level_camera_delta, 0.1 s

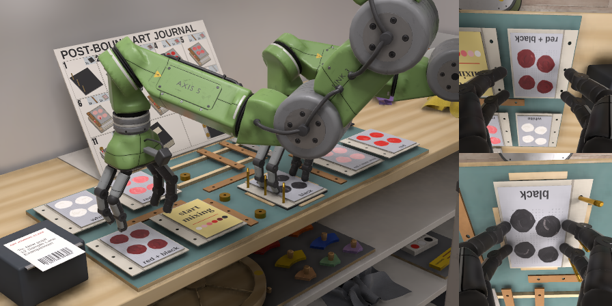R 102 595 1299, 0 100 0, -74 0 -67, 67, tips 18 -40 147, 18 43 147, -18 43 147, -18 -43 147. L -164 542 1062, 0 100 0, -74 0 -67, 76, tips 18 46 147, 18 -46 147, -18 -46 147, -18 46 147. Base. Camera 626, -1 38 92, 100 2 0

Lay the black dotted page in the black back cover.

R501499500500500500485t500510499i500481497m500481497r500519497 L500500500500500500501t500499500i500499500m500499500r500501500 B500500500
